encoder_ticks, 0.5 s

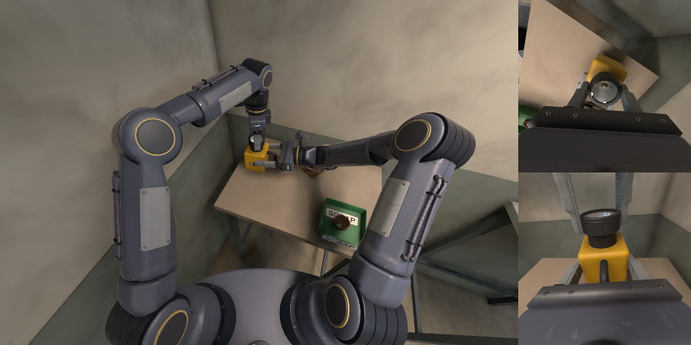R joints 10 44 5 98 76 55 38, 547 -31 883, 28 94 -21, 96 -28 0, 78. L joints -21 51 18 54 -31 89 -49, 553 -10 950, 0 1 -100, 100 5 0, 57. Torso joints 400. Base. Camera 49 -3 1407, 62 -2 -79, -3 -100 0
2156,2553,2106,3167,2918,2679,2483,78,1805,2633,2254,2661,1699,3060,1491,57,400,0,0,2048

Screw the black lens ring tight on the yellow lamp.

2154,2553,2105,3165,2914,2677,2487,66,1843,2647,2346,2660,1630,3080,941,46,400,0,0,2048
